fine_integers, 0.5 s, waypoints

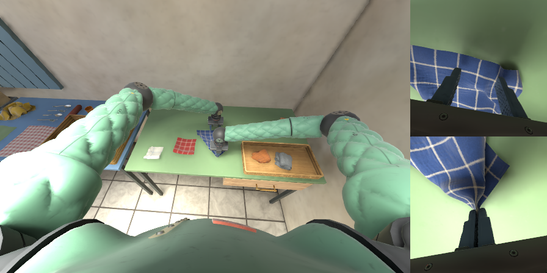R 620 -89 847, 0 -1 -100, -6 -100 1, 2. L 843 -78 842, 0 0 -100, -6 -100 0, 55. Base. Head 0 52. Camera 143 -3 1666, 61 0 -80, 0 -100 0
61961,-8915,84748,31348,-913,-48,214,84306,-7820,84201,-31392,866,-12,5499,0,0,0,9,9085

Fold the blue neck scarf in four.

61959,-8925,84794,31397,-901,-79,0,84505,-7809,82308,-31390,731,10,5499,4,-4,3,29,9083
